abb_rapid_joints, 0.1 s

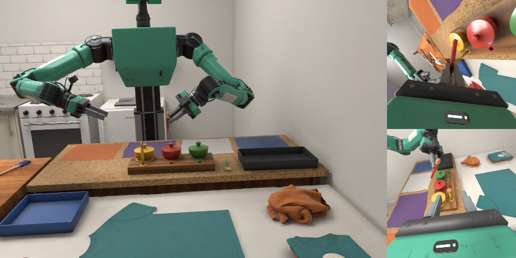R joints 53 52 -59 92 -54 56 -71, 626 -181 248, 9 90 -43, 100 -10 1, 50. L joints 40 34 -41 98 94 -74 -6, 575 77 205, -7 -80 -60, 70 39 -60, 10. Torso joints 789. Base. Camera 1919 -21 503, -96 14 -25, 15 99 -3
T_ROB_R: MoveAbsJ [52.8,52.0,-58.5,91.6,-53.8,56.0,-70.5], vmax, fine, tool0;
T_ROB_R: g_MoveTo 49.8;
T_ROB_L: MoveAbsJ [40.0,33.9,-41.3,97.6,93.9,-74.0,-6.2], vmax, fine, tool0;
T_ROB_L: g_MoveTo 10.4;
Set_torso [788.7];
Set_base [0.0,0.0,0.0];

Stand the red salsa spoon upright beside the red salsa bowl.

T_ROB_L: MoveAbsJ [40.5,32.8,-40.5,94.6,95.5,-75.0,-17.9], vmax, fine, tool0;
T_ROB_L: g_MoveTo 0.4;
